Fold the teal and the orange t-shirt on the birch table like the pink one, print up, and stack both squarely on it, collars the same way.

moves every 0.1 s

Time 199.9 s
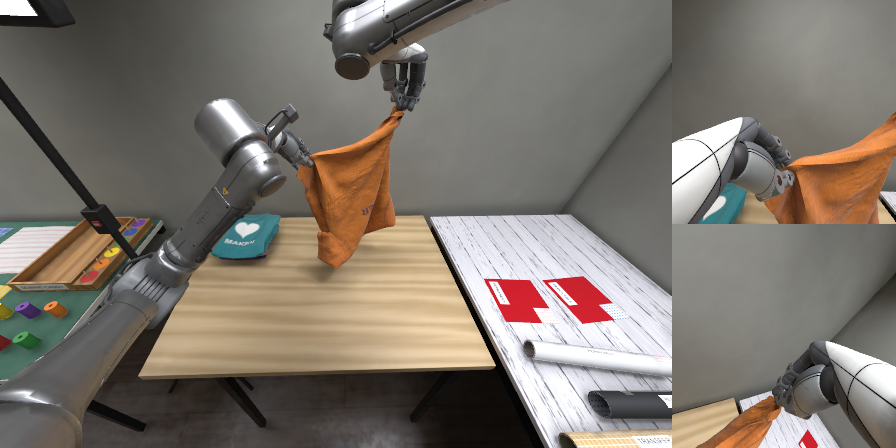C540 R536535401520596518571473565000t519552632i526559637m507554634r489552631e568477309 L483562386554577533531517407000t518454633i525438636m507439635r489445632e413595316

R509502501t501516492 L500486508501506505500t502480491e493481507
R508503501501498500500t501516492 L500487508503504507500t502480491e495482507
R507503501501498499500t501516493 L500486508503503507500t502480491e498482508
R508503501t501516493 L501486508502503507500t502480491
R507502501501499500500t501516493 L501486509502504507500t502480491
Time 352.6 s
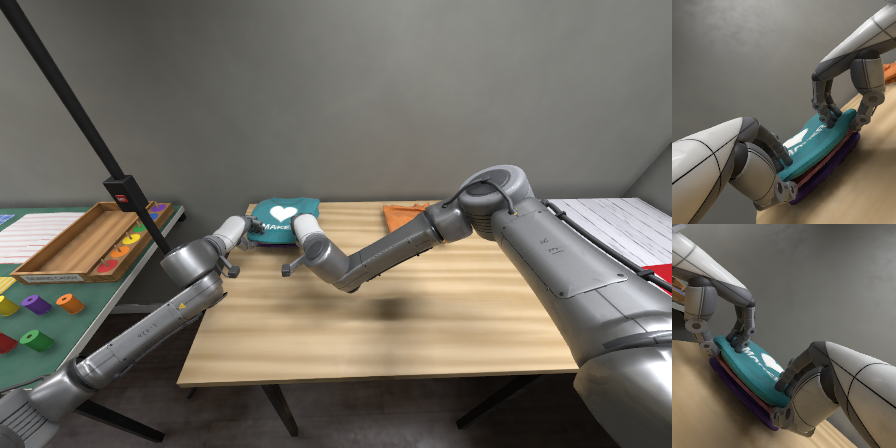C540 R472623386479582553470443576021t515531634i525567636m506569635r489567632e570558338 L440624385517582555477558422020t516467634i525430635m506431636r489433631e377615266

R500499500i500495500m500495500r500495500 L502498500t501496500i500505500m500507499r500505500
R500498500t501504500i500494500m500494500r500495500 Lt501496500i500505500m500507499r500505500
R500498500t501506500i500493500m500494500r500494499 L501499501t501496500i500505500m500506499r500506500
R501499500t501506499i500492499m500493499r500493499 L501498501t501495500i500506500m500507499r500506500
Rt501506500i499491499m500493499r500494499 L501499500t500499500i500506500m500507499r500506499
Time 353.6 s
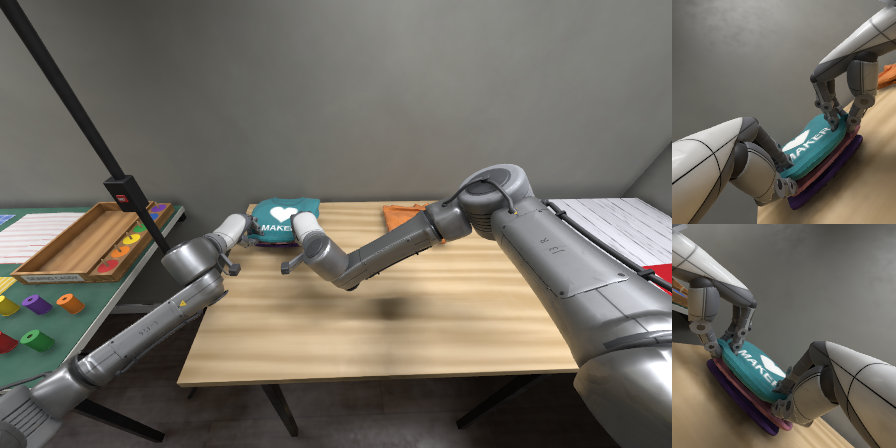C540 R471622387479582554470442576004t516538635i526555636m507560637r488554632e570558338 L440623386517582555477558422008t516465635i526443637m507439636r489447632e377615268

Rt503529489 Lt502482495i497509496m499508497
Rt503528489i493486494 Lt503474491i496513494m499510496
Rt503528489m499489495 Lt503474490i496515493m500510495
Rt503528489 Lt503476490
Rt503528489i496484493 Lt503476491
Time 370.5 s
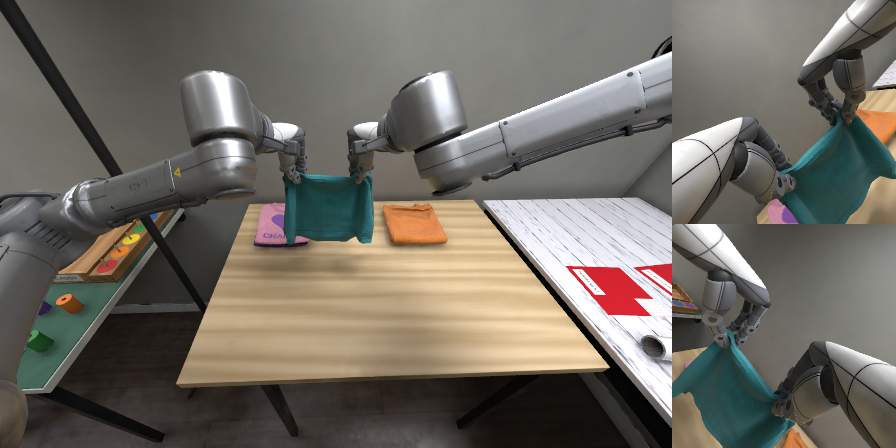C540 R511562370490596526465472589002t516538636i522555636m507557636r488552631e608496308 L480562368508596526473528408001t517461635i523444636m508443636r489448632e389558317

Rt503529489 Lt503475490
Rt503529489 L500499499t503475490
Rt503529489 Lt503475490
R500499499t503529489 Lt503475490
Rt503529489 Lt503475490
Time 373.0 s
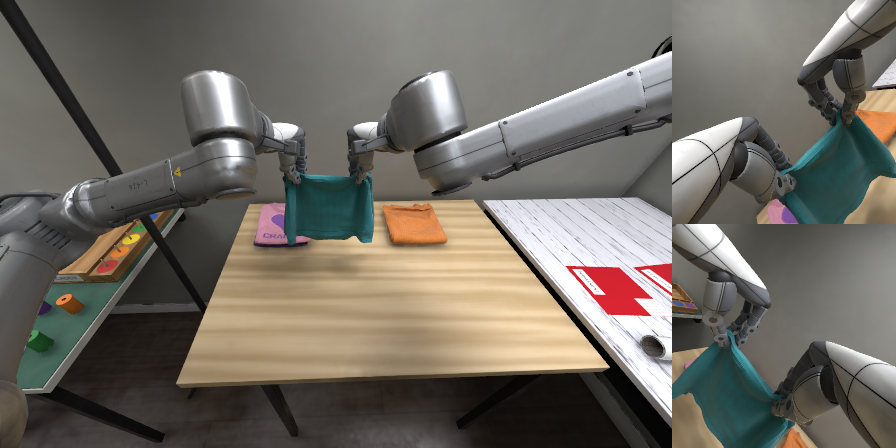C540 R511562370490596526465473589002t516538636i522555636m507557636r488552631e608496308 L480562369508596526473527408001t517461635i523444636m508443636r489448632e389558317

Rt503529489 Lt503475490 B482495500
Rt503529489 Lt503475490 B470491501
Rt503529489 Lt503475490 B459488501
Rt503529489 Lt503475490 B449486501
Rt503529489 Lt503475490 B443485500
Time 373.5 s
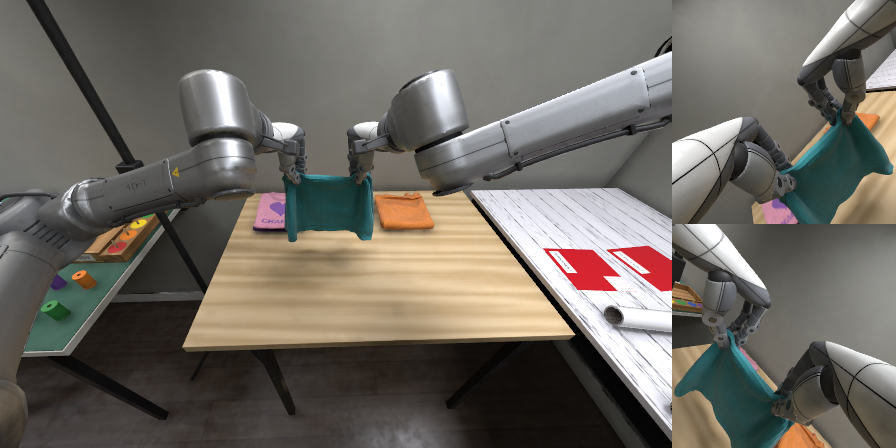C540 R511562369490596526465472589002t516538636i522555636m507557636r488552631e607496311 L480562368508596526473528408001t517461635i523444636m508443636r489448632e388558320

Rt503529489 Lt503475490 B441484501
Rt503529489 Lt503475490 B441483501
Rt503529489 Lt503475490 B443484501
Rt503529489 Lt503475490 B448485500
Rt503529489 Lt503475490 B457488500
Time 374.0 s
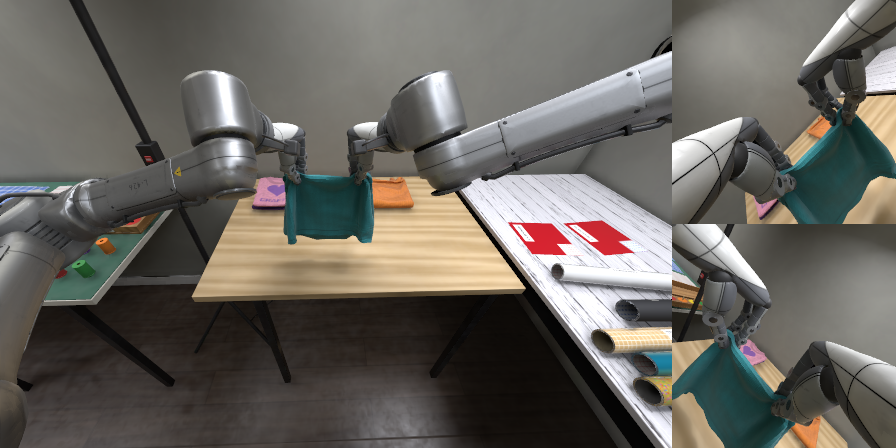C540 R511562370490596526465472589002t516538636i522555636m507557636r488552631e607496309 L480562369508596527473528408001t517461635i523444636m508443636r489448632e389559318

Rt503529489 Lt503475490 B467491501
Rt503529489 Lt503475490 B478494501
Rt503529489 Lt503475490 B490497500
Rt503529489 Lt503475490
Rt503529489 Lt503475490
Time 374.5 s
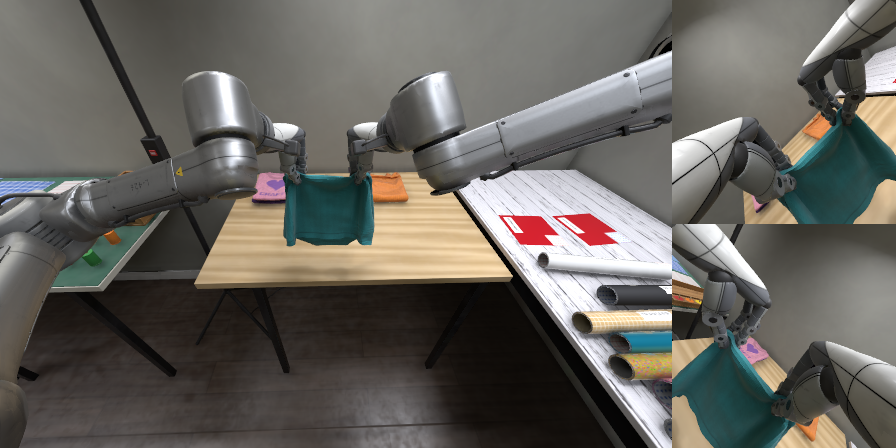C540 R510562370490596526465473589002t516538636i522555636m507557636r488552631e607496309 L480562369508596526473527408001t517461635i523444636m508443636r489448632e389559317

Rt503529489 Lt503475490
Rt503529489 Lt503475490
Rt503529489 Lt503475490
Rt503529489 Lt503475490
Rt503529489 Lt503475490
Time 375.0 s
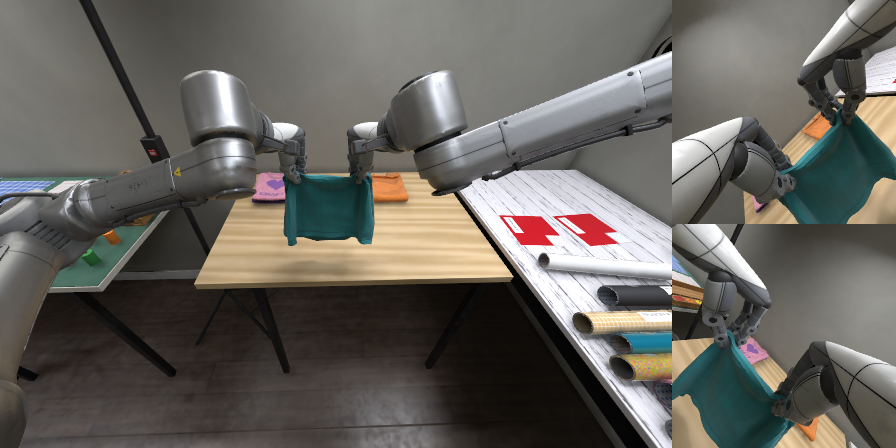C540 R511562370490596526465472589002t516538636i522555636m507557636r488552631e608496309 L480562369508596526473528408001t517461635i523444636m508443636r489448632e389558317

Rt503529489 Lt503475490
Rt503529489 Lt503475490
Rt503529489 Lt503475490
Rt503529489 Lt503475490
Rt503529489 Lt503475490
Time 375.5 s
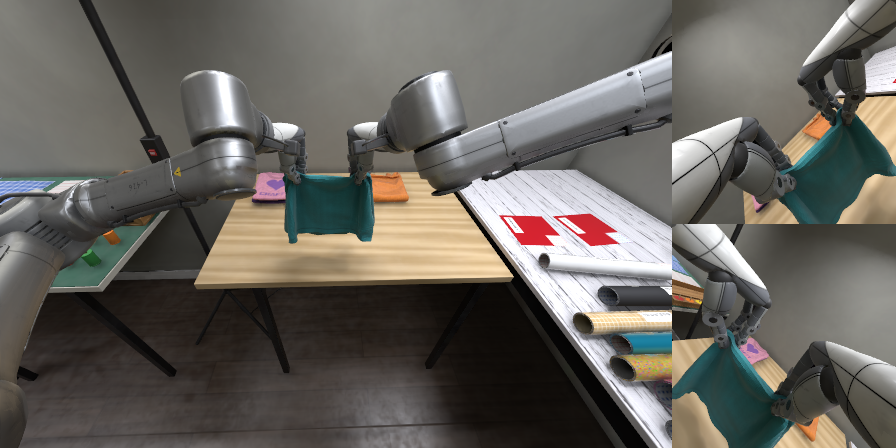C540 R511562370490596526465472589002t516538636i522555636m507557636r488552631e608496308 L480562369508596526473528408001t517461635i523444636m508443636r489448632e389558317

Rt503529489 Lt503475490
Rt503529489 Lt503475490
Rt503529489 Lt503475490
Rt503529489 Lt503475490
Rt503529489 Lt503475490
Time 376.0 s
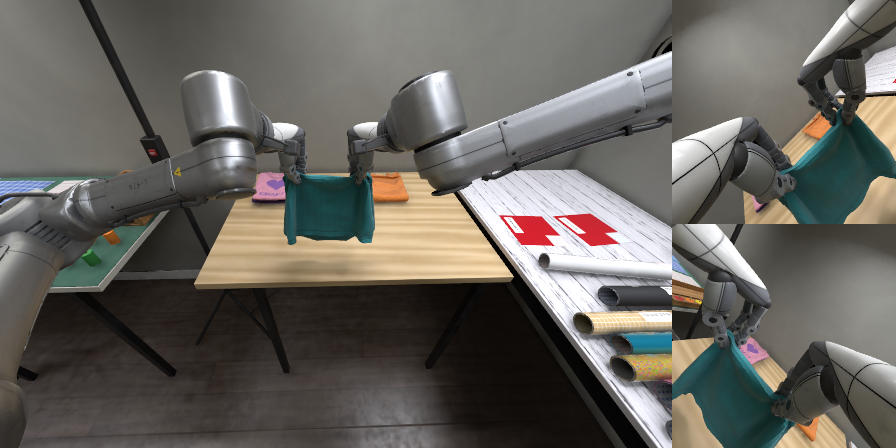C540 R511562370490596526465472589002t516538636i522555636m507557636r488552631e608496308 L480562369508596526473527408001t517461635i523444636m508443636r489448632e389558317

R500503497t503529489 L500503497t503475490
R501511493499500500500t503529489 L501511493499500500500t503475490
R502518491498500500500t503529489 L501518491498500501500t503475490
R502522492498500499500t503529489 L501521493498500501500t503475490
R501523496498501499500t503529489 L501522496t503475490
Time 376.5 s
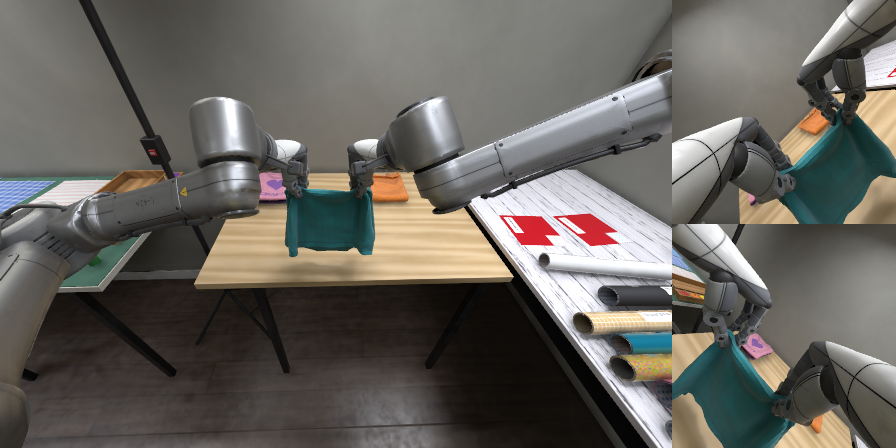C540 R511570367491597523465475590002t516538636i522555636m507557636r488552631e608500311 L480570366507597524472525407001t517461635i523444636m508443636r489448632e389563316

R501524500498501499500t503529489e496512511 L500524500498501501500t503475490
R500525505498500499500t503529489e495514512 L499526505t503475490
R500527512t503529489e494518514 L499528512498500500500t503475490
R500530517498500499500t503529489 L500529517498500500500t503475490
R500530521498500499500t503529489 L500530521498500501500t503475490
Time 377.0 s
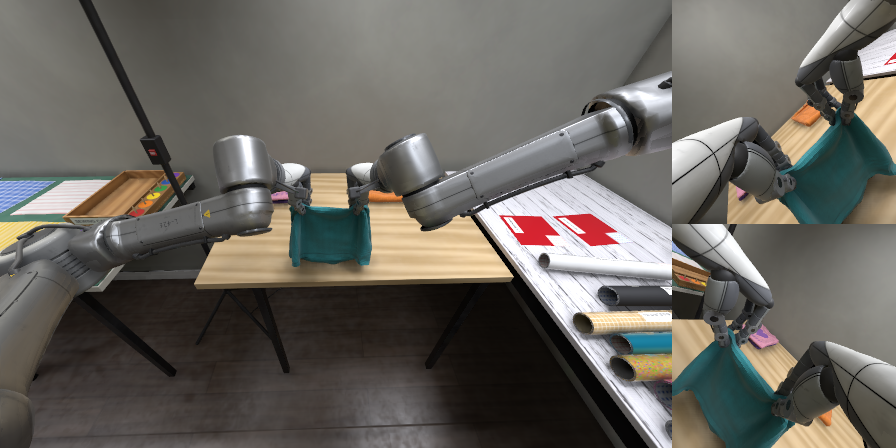C540 R511586373493598519465479591002t516538636i522555636m507556636r488552631e605508317 L480586372506598520471521407001t517461635i523444636m508443636r489448632e389572314

R499530523498500499500t503529489 L499531523498500501500t503475490
R500530526498500499500t503529489 L498531526498500501500t503475490
R500530528497500500500t503529489e486520515 L499531528497500501500t503475490
R500530530497500499500t503529489 L499530530497499501500t503475490
R500529531498500499500t503529489 L498528531497499501500t503475490
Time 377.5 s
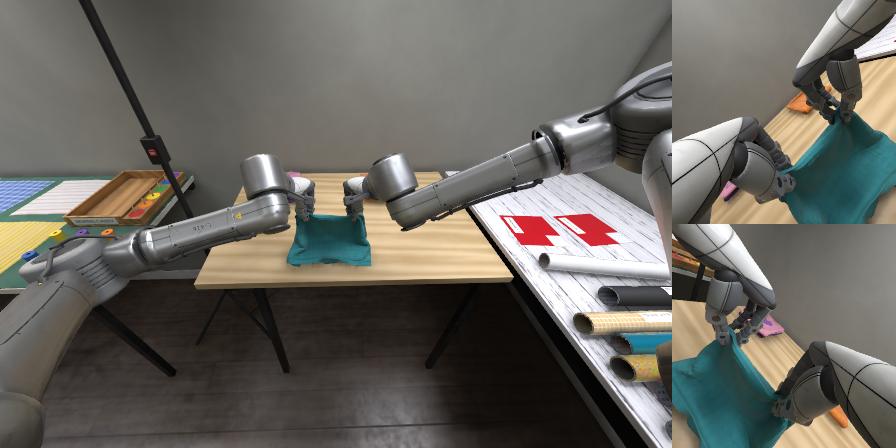C540 R510603388495599514464485592002t516538636i522555636m507556636r488551631e599519325 L480603387504599514472514405001t517461635i523444636m508443636r489448632e393579314

R499527532498500499500t503529489 L498528532498500501500t503475490e512505505
R499525532498500499500t503529489 L499526532498500501500t503475490
R500523531498500499500t503529489 L498523531498500501500t503475490
R500521530498500499500t503529489e477513511 L499521530498500500500t503475491
R500519529498500499500t503529489 L499519529498500500500t503475491
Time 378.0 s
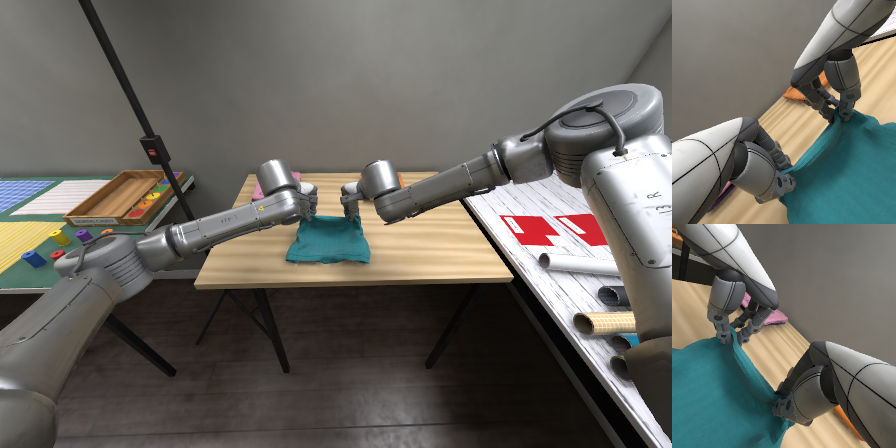C540 R509617405497600508464491593002t516538636i521554636m506556635r488551631e588528332 L479617404503600508471508405001t517461635i523444636m508443636r489448632e401581318

R499516528498500499500t503529489 L498517527498500501500t503475490
R500515525498501499500t503529489 L498515525498500501500t503475490
R500513523498501499500t504529489 L499514524498499501500t503475490
R500512522498500499500t503529489 L500512522498499501500t503475490
R500510521498500499500t504529489 L499510520498500501500t503475490
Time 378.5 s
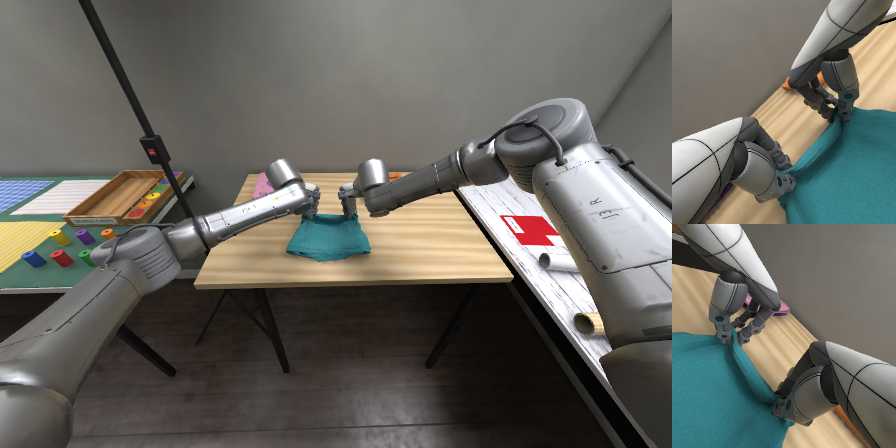C540 R509626418498600502464498593002t516538636i521554636m506556635r488551631e575533336 L479626416501600502471502404001t517461635i523444636m508443636r489448632e412581322

R500508520498500498500t504529489 L498509519498500501500t503475490
R500505515t504529489 L499506515498500501500t503475490
R500501507500500499500t504529489 L499503507t503475490
Rt504529489 Lt503475490
R501498498t504529489 L499498499t503475490
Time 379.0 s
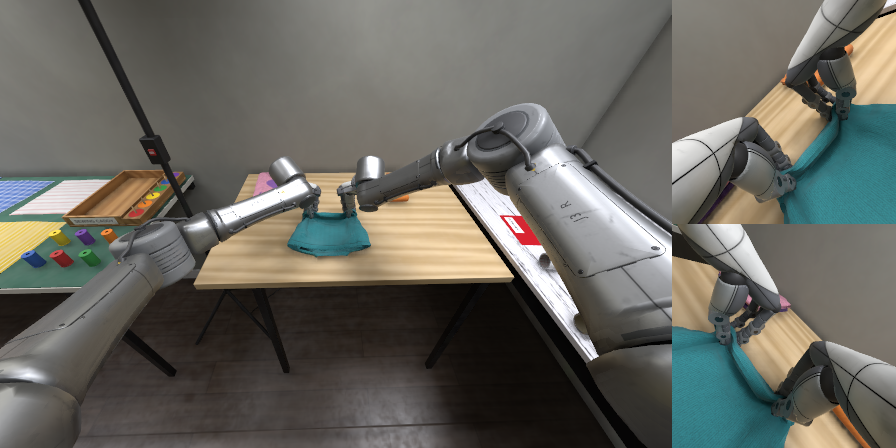C540 R509629423500600500464500593002t516538636i521554636m506556635r488551631e567535337 L478629422500600499471499404001t517461635i523444636m508443636r489448632e418579325

R501499498t504529489 Lt503475490
Rt504529489 Lt503475490
Rt504529489 Lt503475490
Rt504529489 Lt503475490
Rt504529489 Lt503475490
Rt504529489 Lt503475490
Rt504529489 Lt503475490
Rt504529489 Lt503475490
Rt504529489 Lt503475490
Rt504529489 Lt503475490
R501499499t503526490i500486494m500494497r500501500 L499498500t502477491i499514494m498508496r500500499
R501499500t502518494i501494497m500496498r500503500 L499498501t502485496i500508497m498505498r500498499
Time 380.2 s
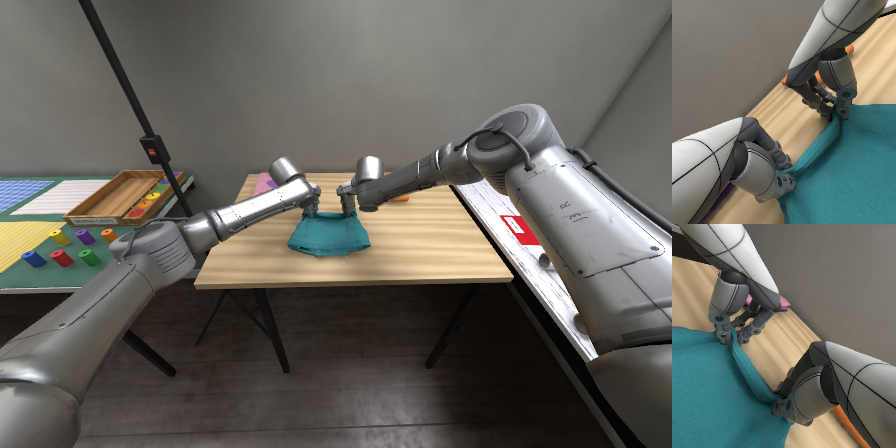C540 R509629423500600500464500593002t516538636i523554636m507557636r488552631e567535337 L478629422500600500471500404001t517461635i525444636m507443636r489447632e418579325

R501499501t501506498i502503499m500502499r500508500 L500498502t500496499i501498499m499498499r500492500
R501499501t500502499i501507501m499504500r500506500 L500499502t500500499i500494500m500497499r500492500
R501498501t500502499i501503499r500505500 L500499502t500499499i500497499r500494500
R500498501i501502499r500503500 L500498502i499498499m500499499r500497500
R499498501t500499499i500503498m500503499r500505500 L500498501t500501500i499498499m500497499r500497500
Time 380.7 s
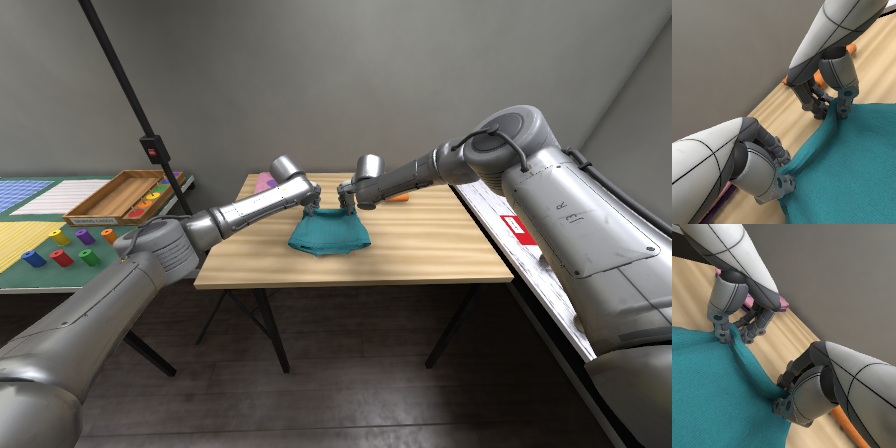C540 R509628425500600500464500593006t517540634i525562635m506561636r488561631e565535337 L478628424500600500471500404006t517460634i525438635m506438635r489438631e420578326

R500499501t500497500i500504499m500504499 L500498501t500502500i499496499m500496499
R500499501i500504499r500503500 L500498502t499504500i500496500m500496500r500496500
R500498500t499494500i500504501m500504500r500505500 L500498502t499506500i500495500m500495500r500494500
R501493502t499492500i500506501m500507500r500508500 L500492503t499508500i501493501m500493501r500491500
R502485505500501500500t498490500i500508501m500509500r500510500 L499484505501499500500t499509500i500492500m500492500r500491500
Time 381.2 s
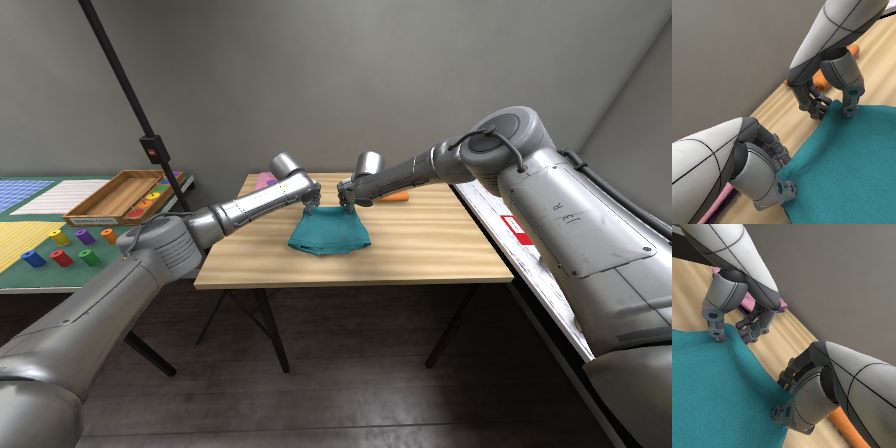C540 R509627427500600500464500593022t515532634i525570635m506570635r488570631e564536337 L478626426500600500471500404023t515469634i525429635m506430635r488429631e422577326

R502480505500502500500 L498479505501498500500
R502478503 L498478504500498500500e506485506
R502479501500502500500t500499500 L497479502500498500500
R501482499500502500500t500501500i500499500m500499500r500499500 L496481500500498500500
R501485494500503500500i499500500m500500501r500500501 L496484493500497500500
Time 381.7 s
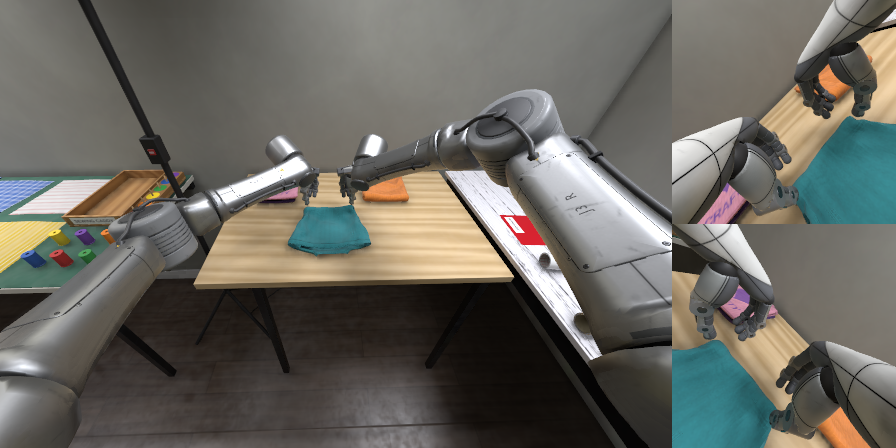C540 R510616429500600500467500595031t515527634i525574636m506574635r488575631e564531336 L476616428500600500475500403032t515473634i524425635m506426635r488425631e421571328

R500485487501504500500e501483497 L494485485500496500500t500499500i500499500
R500485477501504500500 L491486475500496500500t500498500r500501500
R499486466500504500500m500499500r500499500 L489487466500496500500t500499500
R500489460499505500500i501499500 L487490461499495500500t500499500i500499500
R500492458499505500500 L487493459499495500500t500495499i500502500m500501500
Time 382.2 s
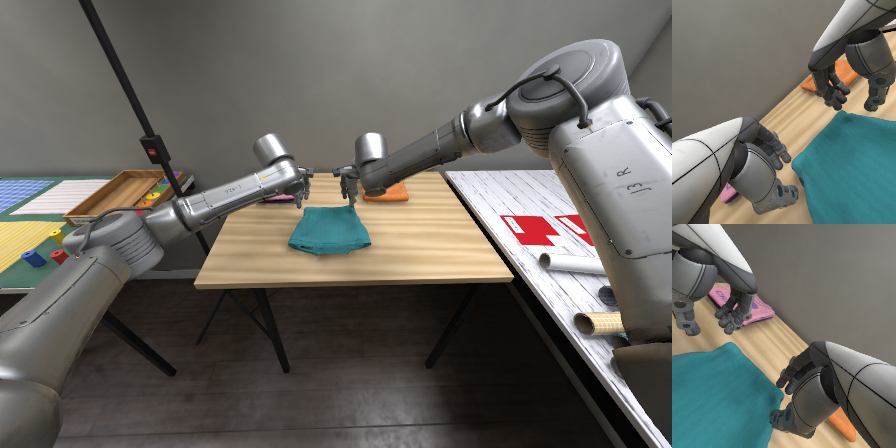C540 R510609414500600501476499597030t515528634i525574636m506574636r488574632e572518333 L471609412500600501484501401031t515472634i524424635m506426635r488426631e407572323

R500496460499505500500e515488493 L487496460499496500500t500501500i500500501e472504486
R500499462499504500500e512492495 L487499463499497501500t500499500i500499500m500500501
R499501464499503500500e510494496 L487501466499497501500t500503500i500501500
R499502466499502500500e508497497 L488502467499497500500
R500502468499502500500e507498497 L489503468m500501499
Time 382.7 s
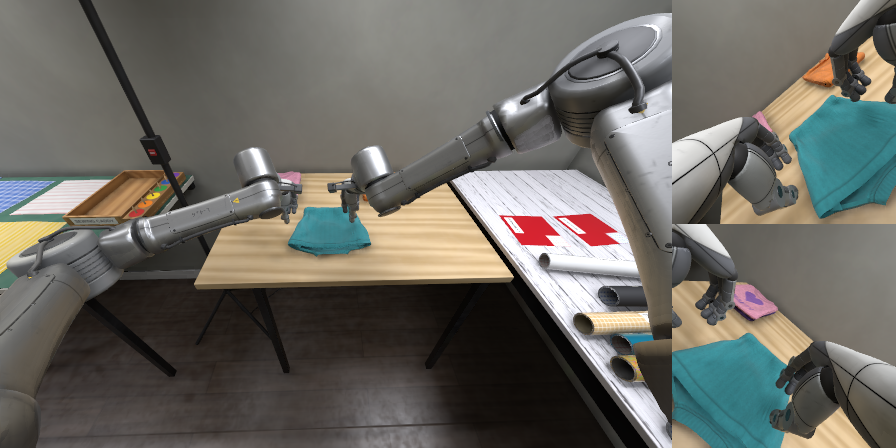C540 R510609395500600501482499598030t515528634i525573635m506574636r488574632e580512330 L464609393500600501490501401031t515472634i524426635m506426636r489426631e392575315

R499503470499502500500e506500498 L489503470499498500500
R499504472499502500500e505500499 L490503472499498500500
R499505474499502500500e503502500 L491504475499498500500
R499505477e502503501 L492505477
R499505479500501500500e501503501 L492506479499499501500
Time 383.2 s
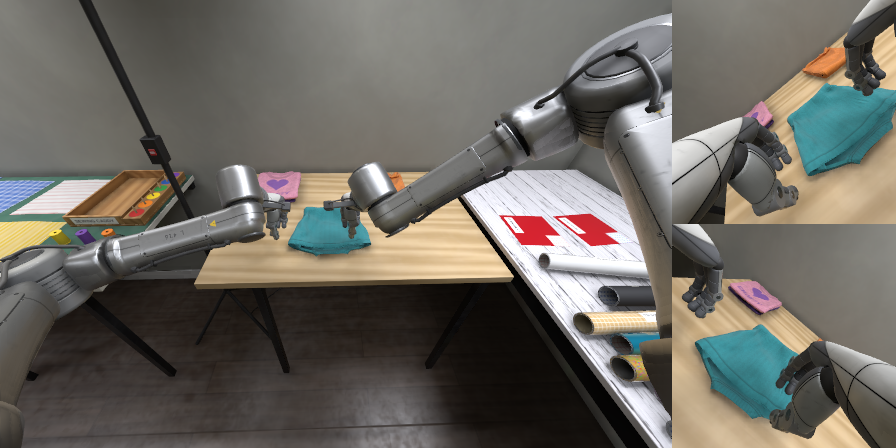C540 R509612381500600500485500599030t515528634i525573635m506574636r488574632e584512329 L459612379500600501493501400030t515473634i524426635m506427635r489426631e383578307

R499505480500502500500 L493505480499498500500
R500506481 L494506481
R500504487499501500500 L495504487
R500501494 L498501494
hold
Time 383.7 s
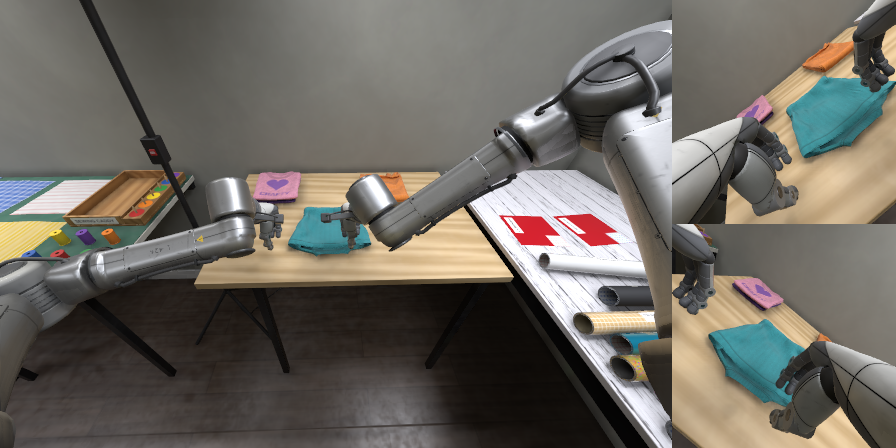C540 R509614375500600500488500599030t515528634i525573635m506574636r488574632e584514329 L456614373500600500495500400030t515473634i524426635m506427635r489426631e378580302

hold
hold
B504497500
B514491500
B526484499
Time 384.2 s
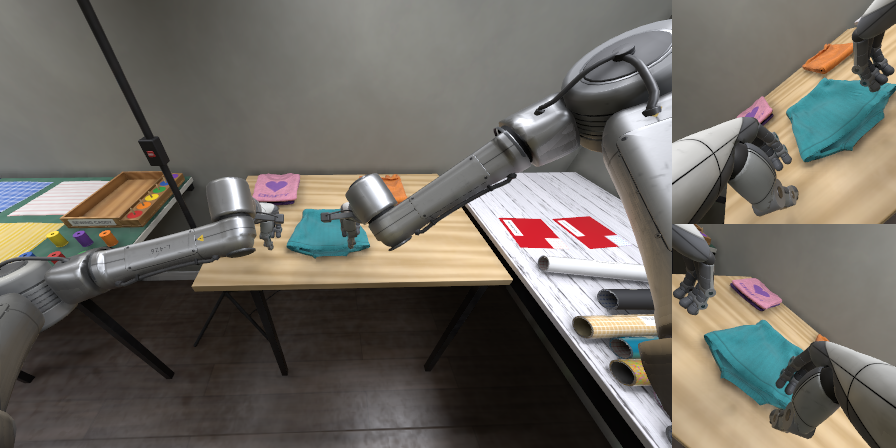C539 R509613376500600500487500599030t515528634i525573635m506574636r488574632e584514329 L457614374501600501495501400030t515473634i524426635m506427635r489426631e379580303

B534479499
B537477499
R501499498 B533479499
R499497496501500500500 L499497496 B523485500
B510494500
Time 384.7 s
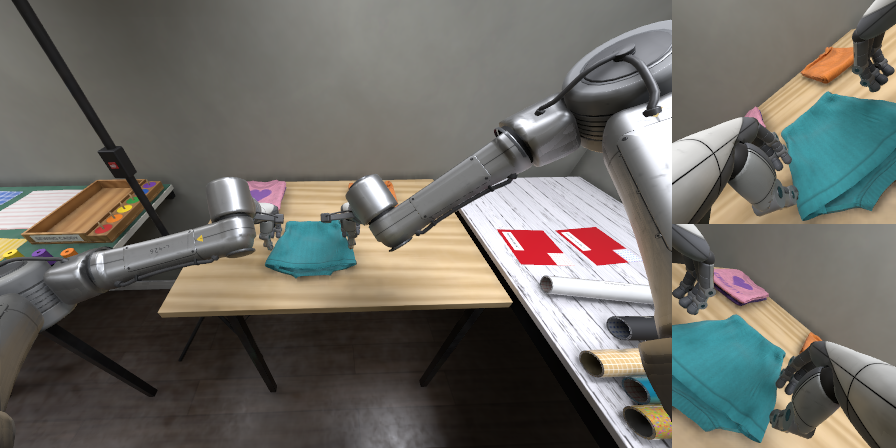C540 R508615374499600500488500599030t515528634i525573635m506574636r488574632e583513327 L456614372500600500495500400030t515473634i524426635m506427635r489426631e377579300

R498496495
hold
hold
hold
hold
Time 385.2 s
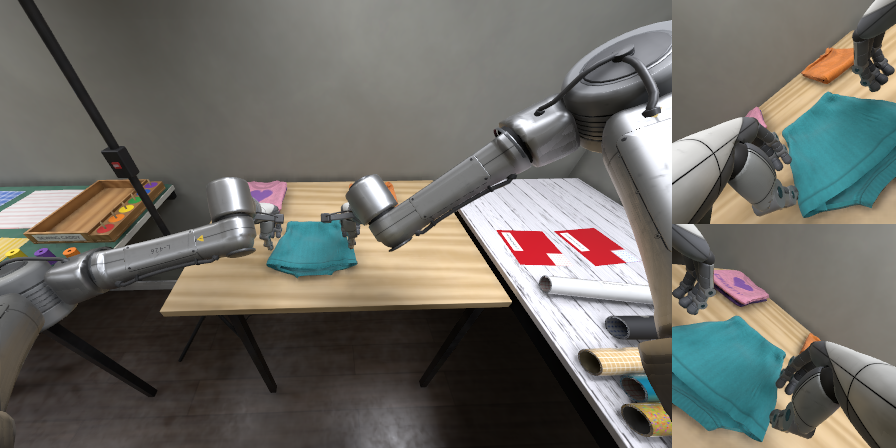C540 R509614375500600500488500599030t515528634i525573635m506574636r488574632e584514329 L456614373500600500495500400030t515473634i524426635m506427635r489426631e379580303

hold
hold
hold
hold
hold
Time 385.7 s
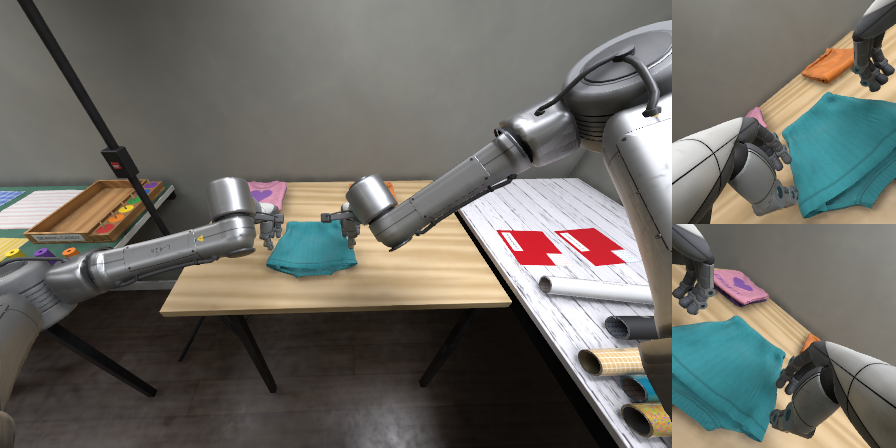C540 R509614375500600500488500599030t515528634i525573635m506574636r488574632e584514329 L456614373500600500495500400030t515473634i524426635m506427635r489426631e379580302

B506498500
B516493501
B527488501
B536484501
B543481501
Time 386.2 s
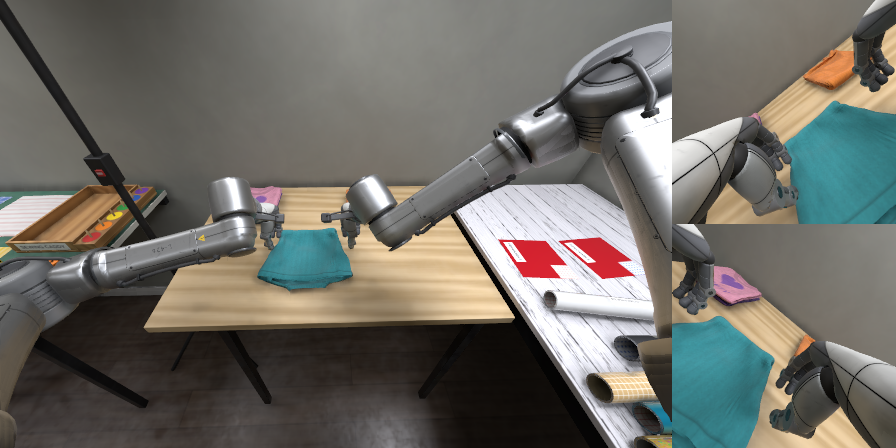C540 R509614375500600500488500599030t515528634i525573635m506574636r488574632e584514327 L456614373500600500495500400030t515473634i524426635m506427635r489426631e378580301

B545480502
B542482502
B536485501
B527488501
B516492501
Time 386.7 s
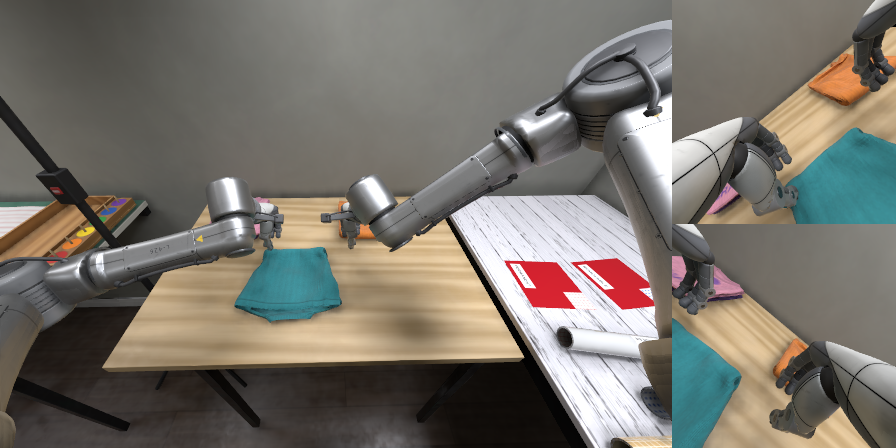C540 R509614374500600500488500599030t515528634i525573635m506574636r488574632e584513327 L456614372500600500495500400030t515473634i524426635m506427635r489426631e378579300

hold
hold
hold
hold
hold
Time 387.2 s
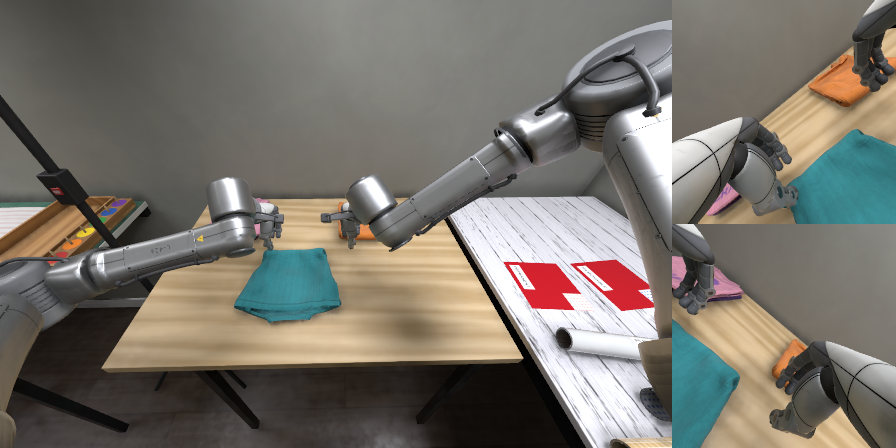C540 R509614375500600500488500599030t515528634i525573635m506574636r488574632e584514329 L456614373500600500495500400030t515473634i524426635m506427635r489426631e379580303

hold
hold
hold
hold
hold
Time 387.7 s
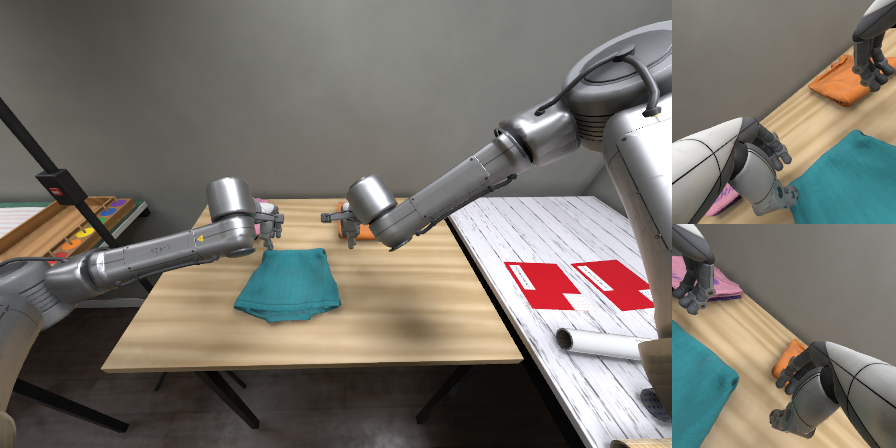C540 R509614375500600500488500599030t515528634i525573635m506574636r488574632e584514329 L456614373500600500495500400030t515473634i524426635m506427635r489426631e379580302

R504498504500497500500t500499500i500502500m500501500r500501500
R507497509500494500500
R508497512500493500500t500497500i500503500m500503500r500503499
R508497512500492500500t500499500i500501500m500501500r500501499
R508496512500491500500t500497500i500503500m500503500r500503500
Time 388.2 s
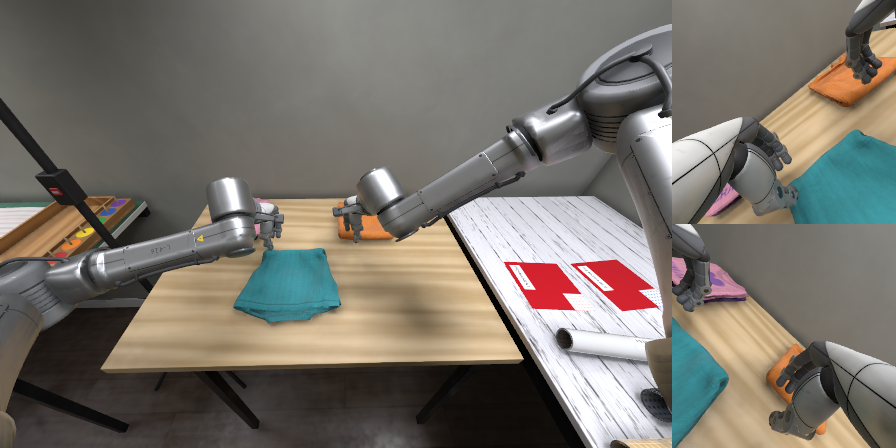C540 R512613380500600500477500597035t514526634i525576636m506576636r488576631e588513328 L456614373500600500495500400030t515473634i524426635m506427635r489426631e378580302

R508497512500491500500t500499500i499500500m500501500r500501500
R509497513501491501500t499496500i499504500m500504500r500504500
R509497514501490501500t500499500i500501500m500501500r500501500
R510498515500490500500t499496500i500504500m500503500r500504500e500497499
R509498516500489500500t500499500i500501500m500500499r500501500
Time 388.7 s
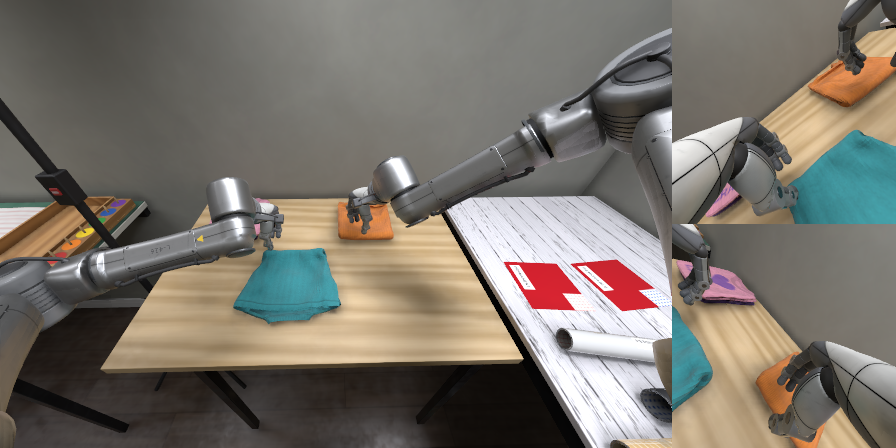C540 R516612388500600500460500591041t514522634i525579636m506579636r488580631e591513326 L456614373500600500495500400030t515473634i524426635m506427635r489426631e378580302

R508498516500488500500t499496500i500503500m500504500r500504500
R508498516500487500500t500499500i501500500m500501500r501500500e495499501
R508498516500487500500t499497500i500503500m500504500r500503500e493499502
R507499516500487500500t500499500i500501500m500501500r500501500e485496504
R505500515500486500500t499496500i500504500m500504500r500504500e470488505
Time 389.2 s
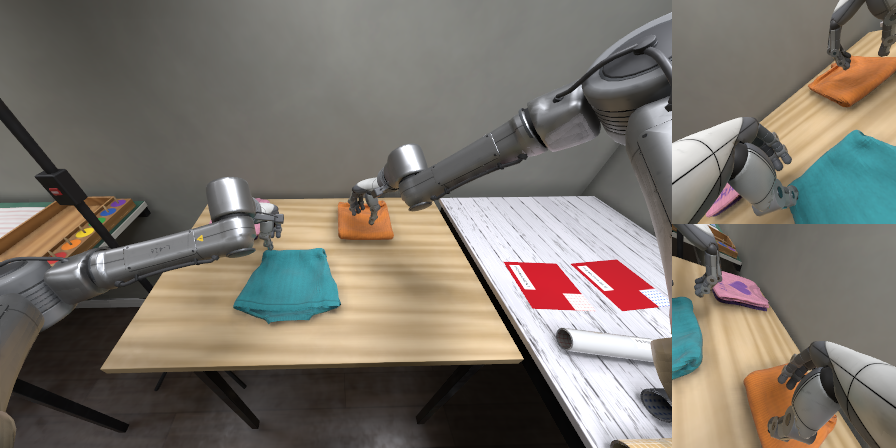C540 R520612398500600499436501577048t513519634i525583636m506583636r489583631e588510326 L456614372500600500495500400030t515473634i524426635m506427635r489426631e378580302

R503499516501486500500t500499500i500501500m500501500r500501500e453481505
R502496517503488501500t499497500i500504500m500503500r500504500e464492506
R502497512501489500500t499494500i500506500m500506500r500506500e490511507
R504503508499489500500t500499500i500501500m500501500r500501500e504523509
R507507509499488499500t500498500i500502500m500502500r500502500e504527510
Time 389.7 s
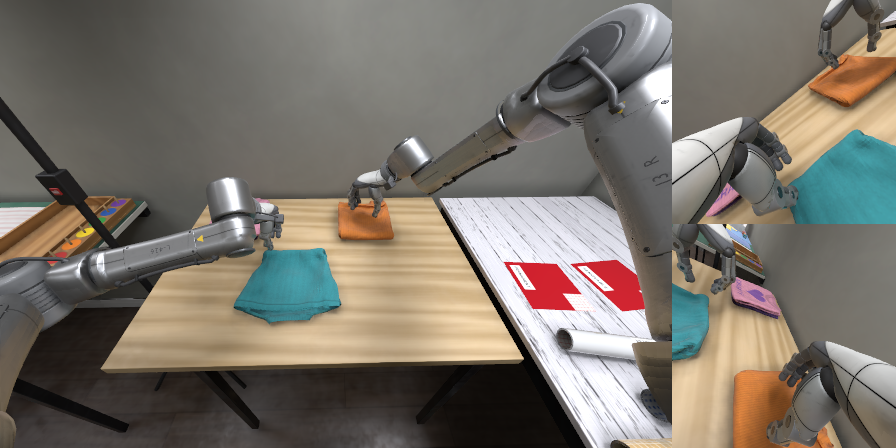C540 R521612406500600500420500560058t513514634i525588636m506588636r489588631e577510329 L456614372500600500495500400030t515473634i524426635m506427635r489426631e378580302

R505507512500487500500t500498500m500501500e500529511
R503506512500487501500t499494500i500506500m500506500r500506500e497530511
R502506511500487501500t500499500i500501500m500501500r500501500e497531510
R502507509500488500500t500497500i500503500m500503500r500503500e497533510
R501508508500488500500t500497500i500502500m500503500r500502500e496534508
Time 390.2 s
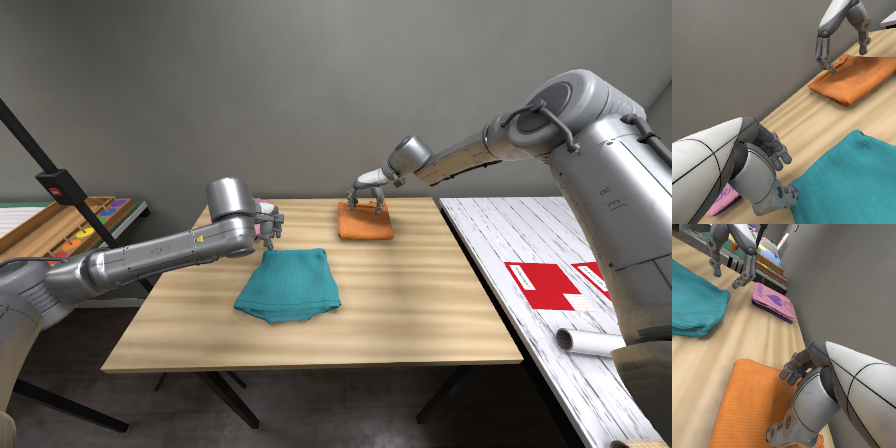C540 R523617412500600500408500538066t512510634i525592636m506592636r489593631e577524334 L456614372500600500495500400030t515473634i524426635m506427635r489426631e378580302

R501509507500489500500t499494500i500506500m500506500r500506500e495535507
R501508505500490500500t500498500i500502500m500502500r500502500e494534507
R501508503500491500500t499496500i500504500m500504500r500504500
R501509502500492501500i500504500m500504500r500504500
R500512501500494501500t499493500i500507500m500507500r500507500e493530503
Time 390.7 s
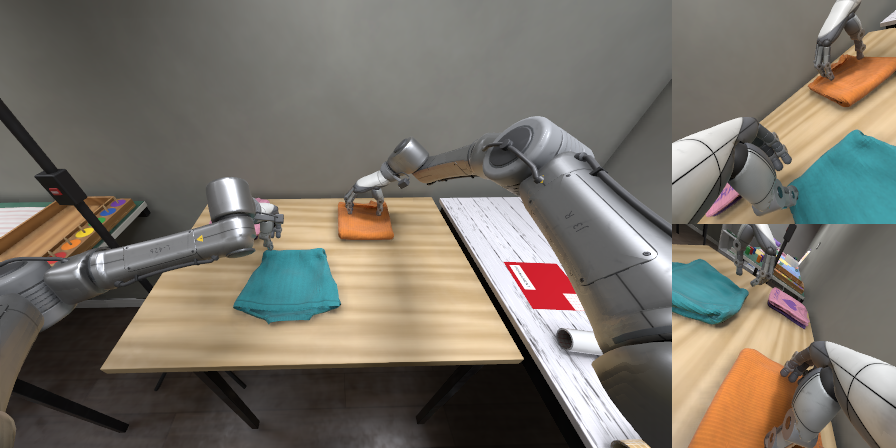C540 R523621415500600500402500522078t511504635i525598636m506598636r489599631e575538337 L456614372500600500495500400030t515473634i524426635m506427635r489426631e378580302

R500516500501497500500t500497500i500503500m500503500r500503500e496532503
R500520499500498500500t499495499i500504499m500504499r500504500e495535502
R501521499500498500500t499495500i500505500m500505500r500505500e493533500
R501512499t499496500m500504500e494522501
Rm500502500r500502500
